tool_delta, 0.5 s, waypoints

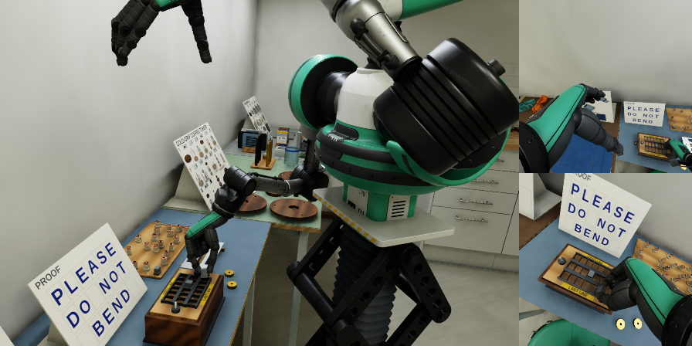R -100 502 801, 16 94 -31, -96 22 15, 3, tips 15 34 124, 16 59 126, 7 45 63, -10 42 56, -22 41 51. L -134 16 582, -12 94 33, 94 0 34, 96, tips 15 12 123, 21 -106 124, 4 -106 125, -13 -107 122, -28 -104 102. Base. Camera 611, 2 31 95, 100 -6 0

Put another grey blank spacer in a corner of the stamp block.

R496504506497494501497t501513496i502487496m500500500r500499500l501500500 L500500500 B500500500
